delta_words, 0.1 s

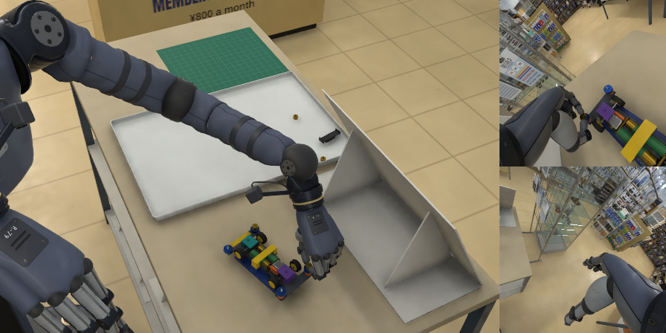R -190 542 341, 0 100 0, 90 0 -43, 96, tips 15 -12 123, 21 106 124, 4 106 125, -13 107 122, -28 104 102. L 122 966 696, 0 100 0, -40 0 91, 4, tips 17 -32 106, 18 -58 108, 6 -44 74, -10 -41 66, -21 -39 60. Base. Camera 1010, 0 70 71, 100 0 0

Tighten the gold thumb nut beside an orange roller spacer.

R right 0t500500500 L away 1 tipaway 0 close 4t501489494i502510493m500500497r500500497l500500498 B500500500
